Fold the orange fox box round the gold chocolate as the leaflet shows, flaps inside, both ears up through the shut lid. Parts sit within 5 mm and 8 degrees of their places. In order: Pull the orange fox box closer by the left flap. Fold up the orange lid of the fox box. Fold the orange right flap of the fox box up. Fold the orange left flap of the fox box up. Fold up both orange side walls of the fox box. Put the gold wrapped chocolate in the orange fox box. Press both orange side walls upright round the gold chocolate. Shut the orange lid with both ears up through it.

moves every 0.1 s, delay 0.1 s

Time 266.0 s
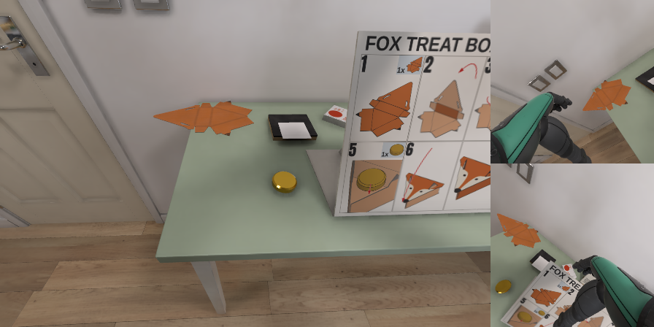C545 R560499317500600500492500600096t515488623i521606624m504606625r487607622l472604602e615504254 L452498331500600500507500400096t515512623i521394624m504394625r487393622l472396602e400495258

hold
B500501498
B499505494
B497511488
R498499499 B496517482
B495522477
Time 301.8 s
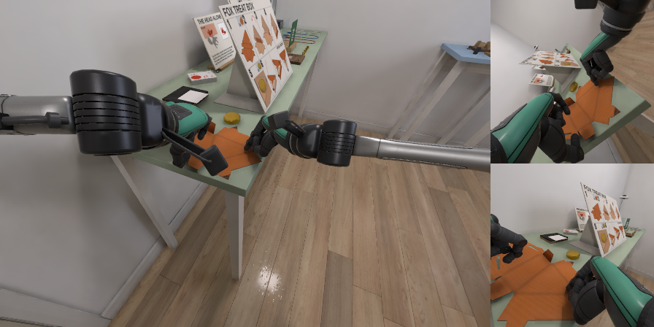C545 R505577341442579517492474596000t521544580i517549625m506544575r490540566l478539560e611534272 L475564328483593531461523411024t516480606i517426607m506457572r490460564l479461558e393515263

Ri498506501
L500501501500500501500
hold
hold
L499507503
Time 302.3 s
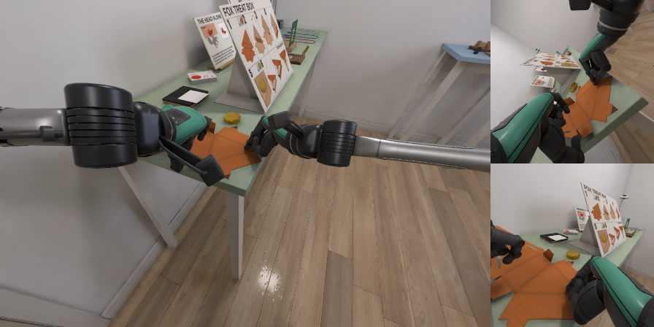C545 R506577341442579517492474596000t521544580i517550625m506544575r490540566l478539560e611534272 L475565326484593534459525412029t516484607i516422608m506456574r490460566l479461560e392516262

L498515506
Ri498506501 L497519506e499507502
L498518504500501499500e498505500
Ri498505501 L499518502
L500517502
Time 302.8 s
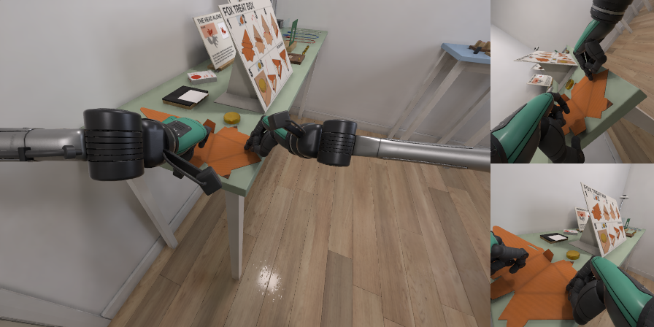C545 R506577341442579517492474596000t521544580i517550625m506544575r490540566l478539560e611534272 L474572329484593534459525412029t516484607i516422608m506456574r490460566l479461560e391518262

L500511507
L501504511
L505496509
Ri498505501 L509492505
L511491504497502500500
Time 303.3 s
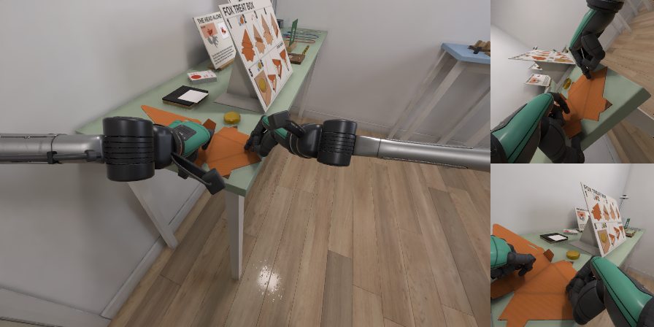C545 R506577341442579517492474596000t521544580i517549625m506544575r490540566l478539560e611534272 L475575332484593534459525412030t516484607i516422608m506456574r490460566l479461560e393520265

Ri498504501 L513492505495505500500
L512494508493506500500
Ri499503501 L510496510492506500500
L508498511492506500500
Ri499501500 L506500512492505500500e509493506
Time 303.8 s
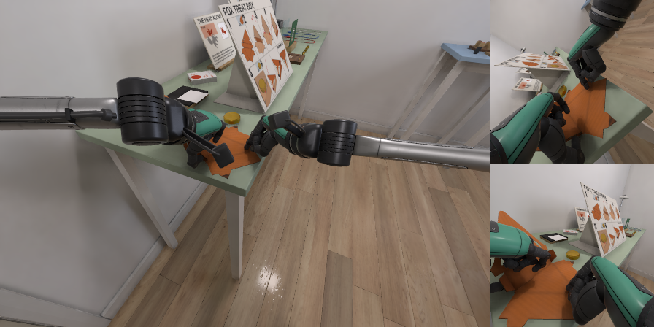C545 R506577341442579517492474596000t521544580i517550625m506544575r490540566l478539560e611534272 L481572335487596525451515414030t516484607i516422608m506456574r490460566l479461560e397517268

L502502514492504501500
L499504514493502502500
Ri500497499 L497506512496501502500t501500500
Ri500496499 L496506511498500501500
Ri500496499 L496507510
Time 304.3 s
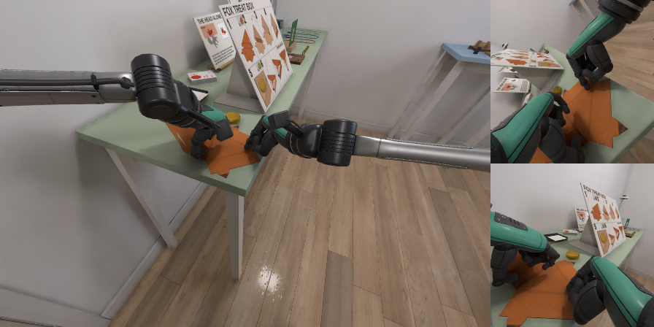C545 R506577341442579517492474596000t521544580i517551625m506544575r490540566l478539560e611534272 L482574341485598514446504416030t516484607i516422608m506456574r490460566l479461560e402516272

Ri499500500 L496507507
Ri500499500 L497504504
R500503500 Lt499499500
R499496502499498500500i500498499
R500489503498497500500 L500501500
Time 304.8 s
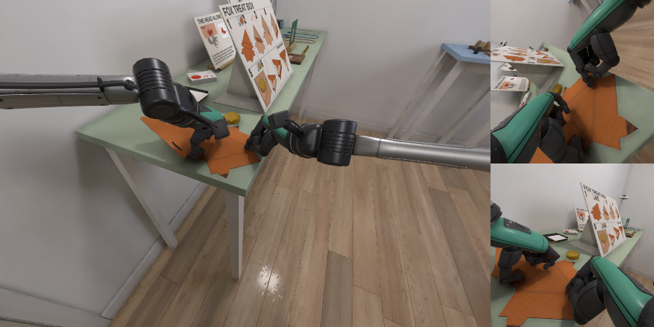C545 R506577341442579517492474596000t521544580i517550625m506544575r490540566l478539560e611534272 L480576344485598514447504415030t517484607i516422608m506456574r490460566l479461560e402517272

R506480502495501501500
R514477500491505503500i500498500
R521479499489507504500 L499500499
R524485499488507504500i500499500 L497501499t500501500
R527491499488507504500i500501500 L496498495
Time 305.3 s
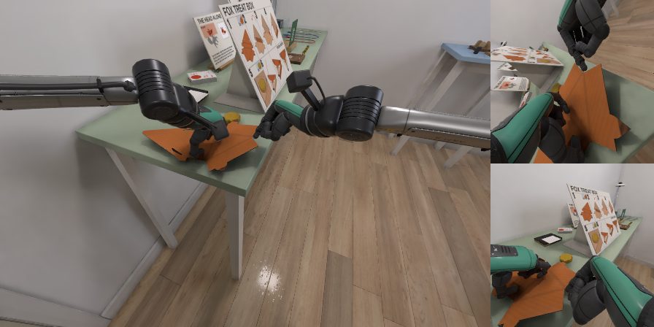C545 R512567341438578509499487599000t521544580i517547624m506544575r490540566l478539560e613528268 L480576344485598514447504416029t516483607i516422608m506456574r490460566l479461560e402517272

R526496499489507503500 L496495490
R517499498493504502500 L497494484500498501500
L497494482501496502500
Ri500502501 L498488486
L499478493e499488495
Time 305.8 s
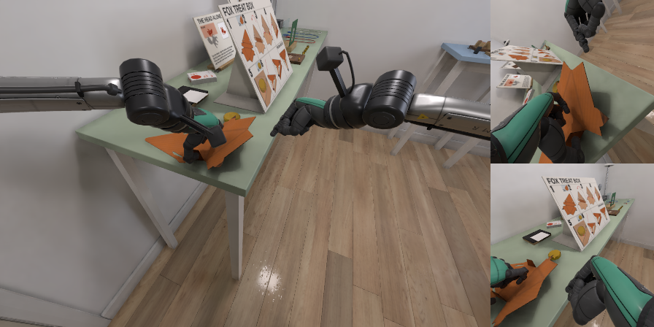C545 R521565341436576504507500600000t521544580i518546624m506544575r490540566l478539560e618528262 L478574337483598514450504414030t516484607i516422608m506456574r490460566l479461560e399516269

L500464502e504483496
L501457508e505484498
L501471507e505490500
L500489503
hold
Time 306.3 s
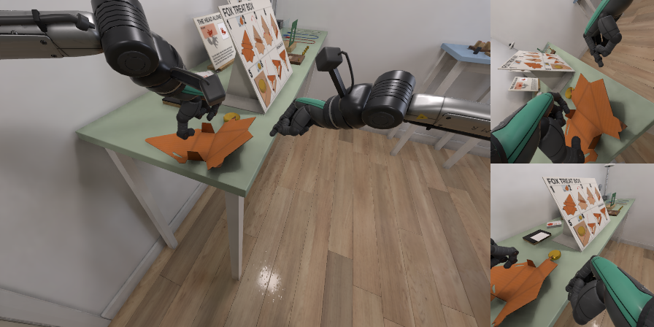C545 R520565341436576504507500600000t521544580i518547624m506544575r490540566l478539560e618528262 L478558338483598514449504414030t516484607i516422608m506456574r490460566l479461560e400510267

hold
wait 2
L500499499
L500499498
hold
hold
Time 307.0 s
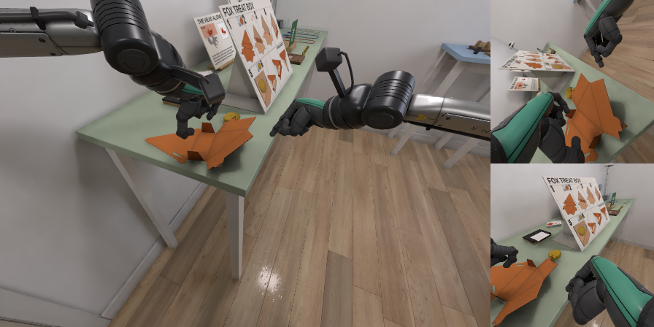C545 R520565341436576504507500600000t521544580i518547624m506544575r490540566l478539560e618528262 L478558338483598514449504414030t516484607i516422608m506456574r490460566l479461560e400509267

hold
Rt500500502i499503501
Rt499499515i497518504
Rt497483537i497535504
Rt495455540i499543500
Rt495450525i500539495l501500500
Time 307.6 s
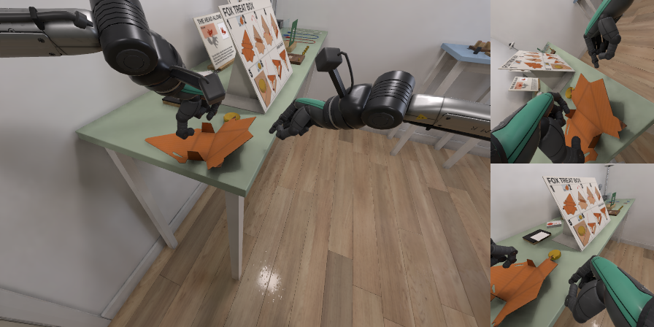C545 R520566341436576504507500600008t519536609i515574629m506544575r490540566l478539560e618528262 L478558338483598514450504414030t516484607i516422608m506456574r490460566l479461560e400509267

Rt497464506
Rt499483498
hold
hold
hold
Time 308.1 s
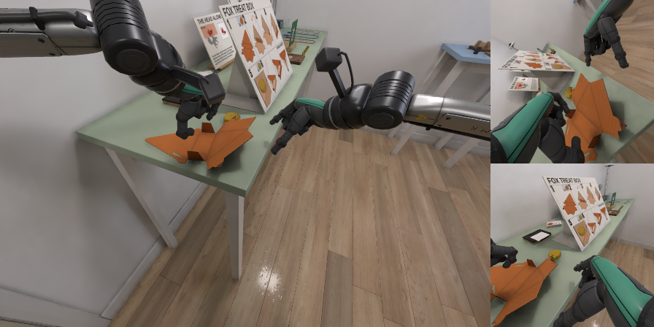C545 R520566341436576504507500600070t515488623i515603625m506544575r490540566l479539560e618528262 L478558338483598514450504414030t516484607i516422608m506456574r490460566l479461560e400509267

Lt502499501i500498501
Lt522488504i500486505m499500511r500501503
Lt544468499i502462505m498480541r499495528l500502509
Lt548449485i505450496m497430548r494458553l494485537
Lt529439471i508459489m499398516r492413538l483444541
Lt498443467i509475485m500420488r492405499l480420514
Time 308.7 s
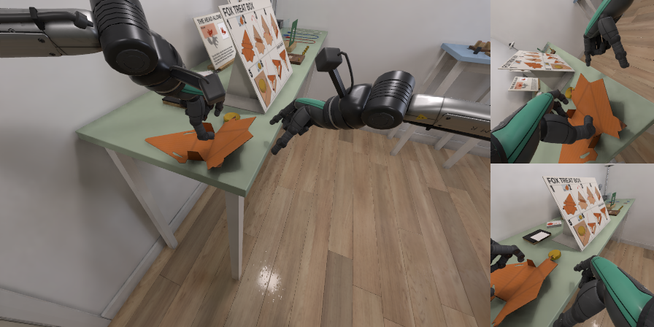C545 R520566341436576504507500600070t515488623i515603625m506544575r490540566l479539560e618528262 L478558338483598514450504414032t561454607i518383613m504432620r488452601l479462576e400509267

Lt486463478r499439477l487436487
Lt487484491i502496497m501493493l497473484
Lt494502504i495516514m500515510r501500499l500493493
Lt494518512i491548528m499558517r502538520l502512509
Lt486532513i493577524m500592490r505585508l508550515
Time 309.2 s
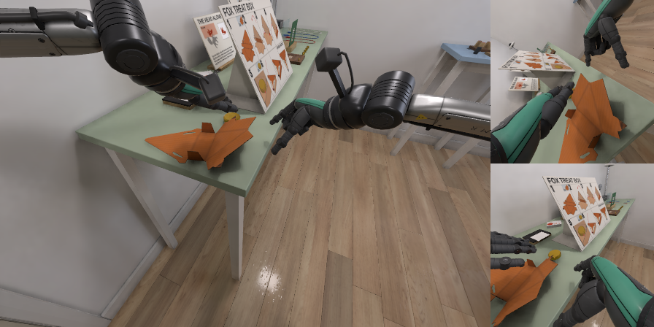C545 R520566341436576504507500600070t515488623i515603625m506544575r490540566l479539560e618528262 L478558338483598514449504414024t559399576i524362604m504357611r483357600l460380588e400509267

Lt475542504i497574508m502579455r507591466l516576489
Lt471539494m505539453r505556448l514561462
Lt480525494i501517497r502516466l513524460
Lt489512496i500504499m500501492l504504483
Lt495502498i500502499r500500495l501500494
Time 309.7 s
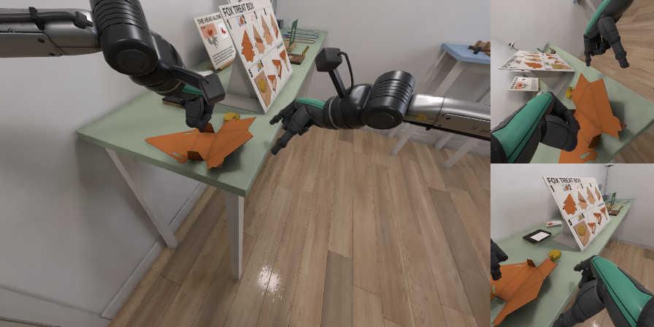C545 R520566341436576504507500600070t515488623i515603625m506544575r490540566l479539560e618528262 L478558338483598514450504414000t527452583i517449626m506456577r490460571l477461566e400509267

Lt497501499i500502499m500500499l500500497
Lt498501499
R500500500t500506502i500498501 L500500500
R498503500500501500500t500512502i500492501 L501500502501505498500
R496506500500501501500t500515501i500488501 L502501503502512496500
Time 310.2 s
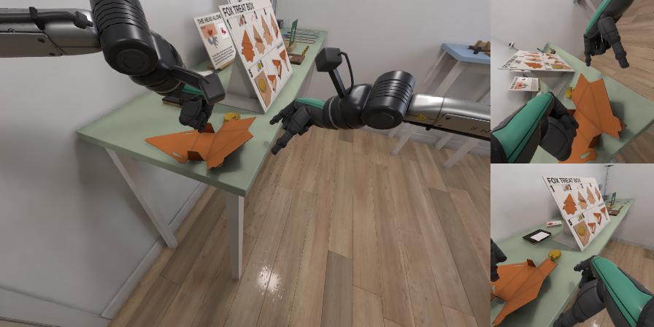C545 R520566341436576504507500600069t515489623i515602625m506544575r490540566l479539560e618528262 L478558338483598514450504414000t521456580i517454624m506456574r490460566l478461560e400509267

R494508499t500509500i500492500 L502501504503516495500i500498501
R494508499501501501500t500504500i500495500m500500499r500500499l500500499 L502501505503516495500
R494508500t500499499i500501499m500500499r500501500l500501500 L503501505503516495500
R494508500500501502500t500503500i500498500 L503501504503516495500
R493507500t500516499i501485500m500500498r500500498l500500498 L503501504503516495500
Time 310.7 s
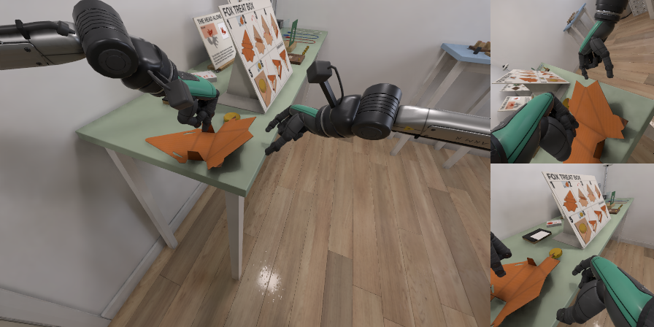C545 R518569341435575506508500600049t515503625i515590626m506544574r490540566l479539559e617529264 L480559340494598521431511428000t521456580i518452625m506456574r490460566l478461560e395516265

R492506500500501501500t500502500i500497500m500500501r500499500l501500500 L502501505503516495500
R491505501500501501500t500496500i500504500m500500501r500500501 L502501505503516495500
R491504501500501502500l500500501 L502502505503516495500
R491502501 L503501506504516495500e500513503
R491501501501501501500e494498507 L503501506504516495500
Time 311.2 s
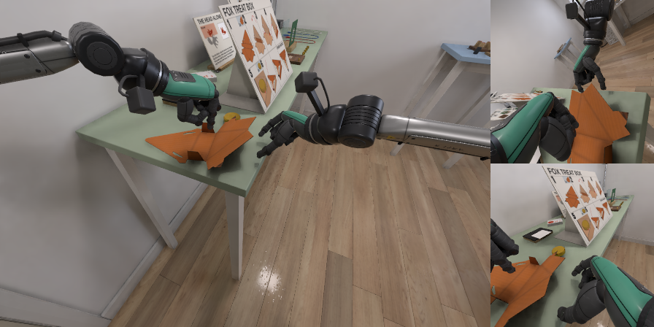C545 R513573341433574506510500599046t515506625i515588626m506544574r490540566l479539559e614531267 L482559343511596526413522455000t521456580i518452625m506456574r490460566l478461560e393523265

R491501501501501502500 L502501506503516495500
R491501501 L502502505503515496500
R494501500 L502502503502510497500
L501500501
hold
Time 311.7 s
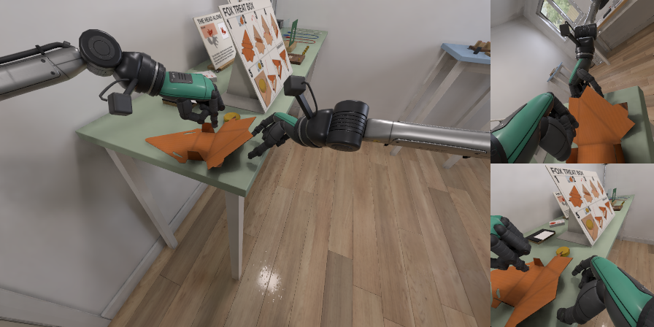C545 R509574342431572508511500599047t515504625i515589626m506544574r490540566l478539559e612531270 L484560346526593526407531481000t521455580i518452625m506456574r490460566l478461560e395531268

hold
R500500500 L506509499
L512519499
L513520499
L510516499
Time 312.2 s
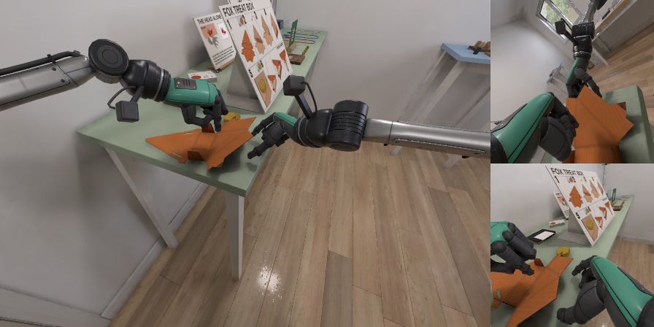C545 R509574342431572508511500599047t515504625i515589626m506544574r490540566l478539559e612531271 L485563346526593526407531481000t521455580i518452625m506456574r490460566l478461560e396533269

R501499499500501500500 L508513498
L506510498
L505509499
L504508499
Ri500501500 L502508500
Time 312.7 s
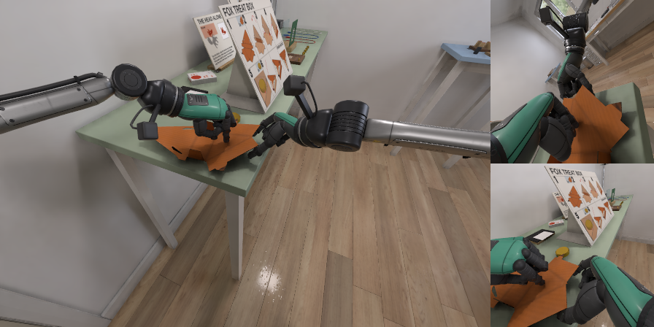C545 R509574342431572508512500599047t515504625i515589626m506544574r490540566l478539559e612531270 L490571346526593526407531481000t521455580i518452625m506456574r490460566l478461560e397535270

R500499500t500506500i500495500m500500499r500500498l500500499 L501508499e501500501
Rt501512500i501488500m500500497r500500497l501500497 L501508499i499499500e500500500
Rt501514500i501486500 L500507500e500501500
R501499500500500502500m500500497r500500497l501501497 L500507500
R501499500500500504500t501515498i501487498m500500497r500500497 L500506500i499497501
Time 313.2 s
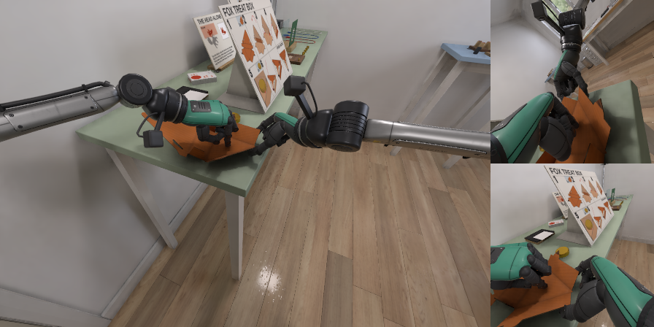C545 R509574342431572508512500599032t515514625i516579626m506544572r490540564l479539557e612531270 L491574346526593526407531481000t521456580i517453624m506456574r490460566l478461560e398536271

R501500500500500504500t501515497i500486497m500500497l500500498
R500499500501500503500t502514497i501487497m500500497r500500497l500500498 L499503500
R499499500501500503500m500500497l500500498
R499499500500500503500t500502500i500498500m500500497r499500497l500501498
R500499500500500504500t500499501i499501501r499501498 L500502500
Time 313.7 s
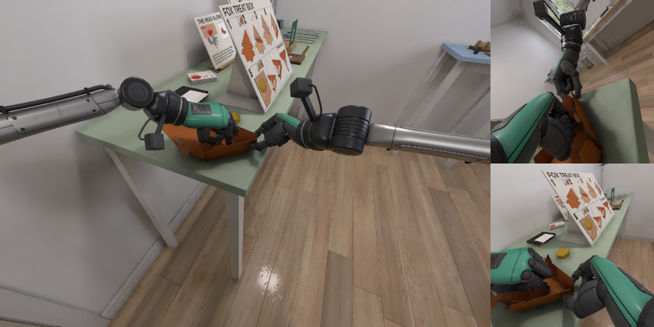C545 R509573342427568509512500599009t516530622i516564623m506544567r491540559l479540554e613532269 L491575346526593526407531481000t521455580i517451625m506456574r490460566l478461560e398536271

Ri499500501m500501499l500501499
R499499500500500503500t501501500i500498500r500502500 Li499500500
R498499500500500504500t501503500i500497500
R499500500501500503500
R499500500501499503500t501503500i500497500l500500501
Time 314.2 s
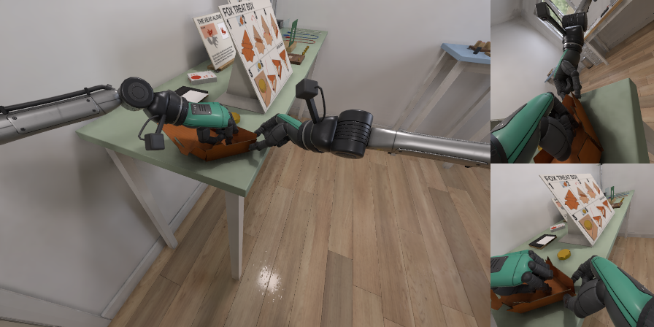C545 R509573342423563509512500599011t515529623i515565625m506544565r490542558l478541552e614534268 L491575346526593526407531481000t521455580i517452625m506456574r490460566l478461560e398536271

R499499500500500503500t501503500i501496499
R499499500500500503500t501503500i501495499 Li500499500
R499499500500500503500t501504499i501495499
R499499500500500503500i500496499 Li500499500
R499499500501500503500 Li499498501
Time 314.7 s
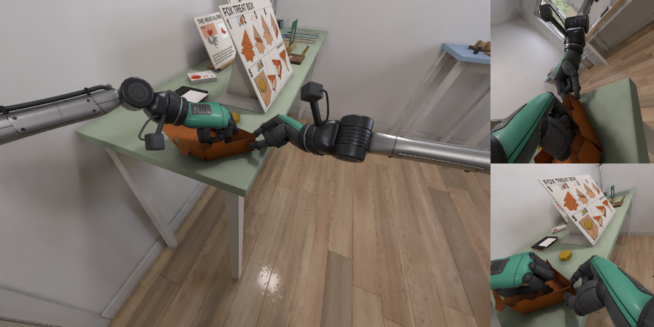C545 R508572342420559509511500599007t515532624i516563624m506544564r490542558l478541553e615535267 L491575346526593526407531481000t521456580i517453624m506456574r490460566l478461560e398536271

R499499500501500503500t501502500
R499499500500500504500m500500501
R499499500500500503500
R500500500500500502500t501502500
Ri500497500 Li500499500
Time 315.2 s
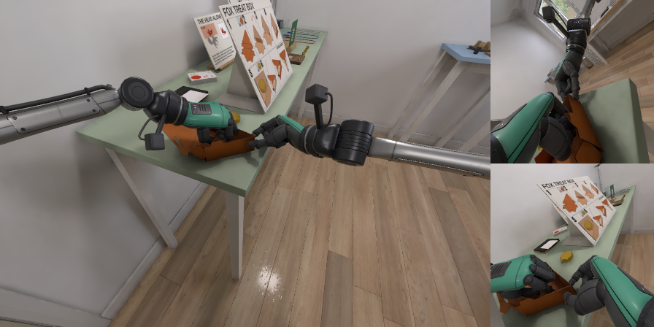C545 R508572342416554510512500599005t515533623i516562624m506544565r490542558l478541553e615537267 L491575346526593526407531481000t521455580i517452625m506456574r490460566l478461560e398536271

hold
Rt501502499
Li499496501
R500500500t500501500i500499500
R501500500t500499500i500501500 Li499496502
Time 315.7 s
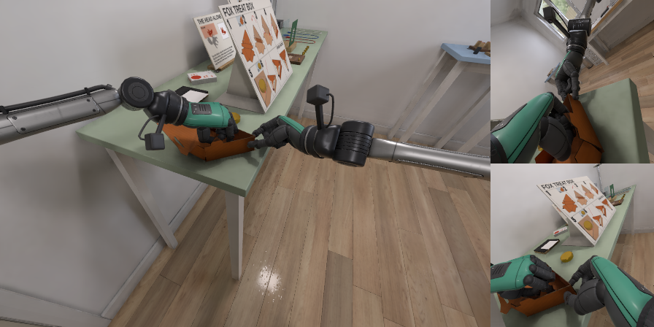C545 R508572342416553510511500599004t516534623i516561625m506544565r490542558l478541553e615537266 L491575346526593526407532481000t521455580i517451624m506456574r490460566l478461560e398536271

R502499500t500498500i500502500 Li500501500
R502499501t500498500i500502500 Li500502500
R502499501t500498500i500502500 Li500503499
R502500500t500494500i500506500m500500501r500499501l500500501 Li500501500
R502500500t501486500i500513500m500500502r500500503 Li500503499
